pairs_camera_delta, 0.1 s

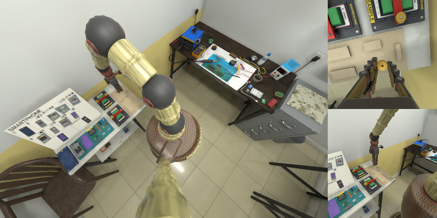R -389 -174 947, -1 36 93, -60 -74 28, 25. Camera 1736, 0 -36 -93

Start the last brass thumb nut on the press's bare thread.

position x=+5 y=+39 z=-15 rotation rx=+0.1 ry=-9.9 rz=-25.7 grip=-5
